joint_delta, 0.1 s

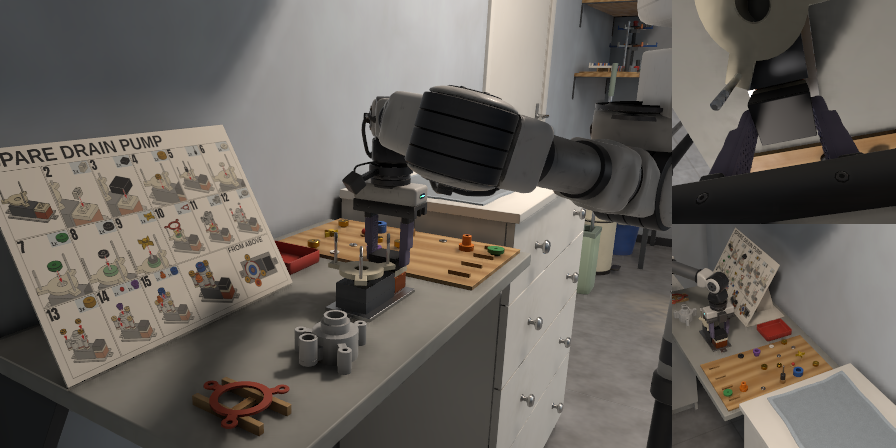R joints -57 103 83 131 76 87 33, 589 -63 64, 1 0 -100, 95 -30 0, 49. Torso joints 613. Base. Camera 419 858 363, 26 -93 -26, -96 -27 1

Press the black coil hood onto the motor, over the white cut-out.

R500502495499496502500515 T501 B500500500
